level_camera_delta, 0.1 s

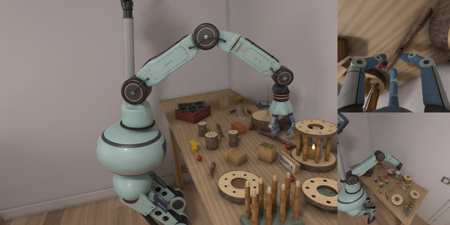R 431 525 991, 1 100 0, 88 -1 47, 39, tips 0 -27 146, 24 14 146, -24 14 146. Base. Camera 584, -4 35 93, 99 12 0

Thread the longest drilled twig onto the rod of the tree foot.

R518504488t500500500i500500500m500501500
